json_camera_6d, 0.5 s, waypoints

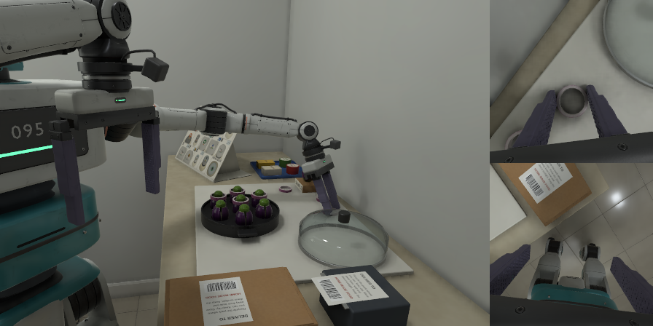R -195 55 502, -2 96 28, -52 23 -82, 128. L 279 145 1042, 32 95 2, -59 21 -78, 49. Base. Camera 455, 2 -96 -28
{"right": {"position": [-0.195, 0.055, 0.502], "rotation": [0.854, 0.162, -0.494, -0.519, 0.229, -0.823], "gripper": 0.128}, "left": {"position": [0.279, 0.145, 1.042], "rotation": [0.742, -0.236, -0.627, -0.591, 0.212, -0.778], "gripper": 0.049}, "base": [0.000, 0.000, 0.000]}

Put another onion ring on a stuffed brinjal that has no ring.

{"right": {"position": [-0.195, 0.055, 0.502], "rotation": [0.854, 0.162, -0.494, -0.519, 0.229, -0.823], "gripper": 0.128}, "left": {"position": [0.266, 0.113, 1.027], "rotation": [0.714, -0.223, -0.663, -0.628, 0.212, -0.748], "gripper": 0.046}, "base": [0.000, 0.000, 0.000]}
